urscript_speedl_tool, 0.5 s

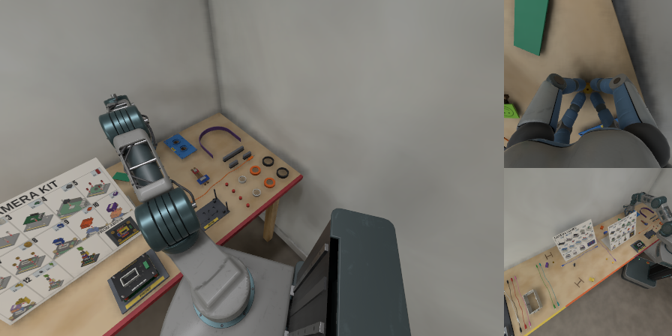R -471 726 663, 0 100 -1, 54 0 84, 19, tips 0 -19 157, 19 0 158, 0 19 158, -19 0 158. Base. Head -74 50. Camera 751, 0 77 64, 100 0 0

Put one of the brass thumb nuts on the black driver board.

speedl(in_tool([0.001, -0.001, 0.010, 0.00, 0.00, 0.00]), a=5)
rq_move(255)
set_thumb([0.000, 0.008, -0.005])
set_index([-0.015, 0.000, -0.008])
set_middle([0.000, -0.014, -0.008])
set_ring([0.014, 0.000, -0.008])
set_base([0.000, 0.000, 0.000])
set_head([0.00, 0.00])
